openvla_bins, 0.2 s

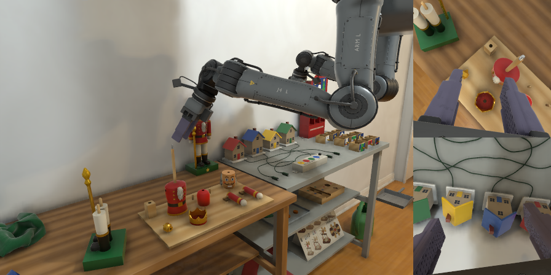R 422 -179 1367, -12 87 48, -59 33 -74, 94. L -77 -7 844, -50 81 29, 30 -16 94, 47. Base. Camera 520, -5 -96 -27

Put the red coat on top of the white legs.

128 128 128 128 128 128 255 123 121 153 133 122 103 126 128 128 128
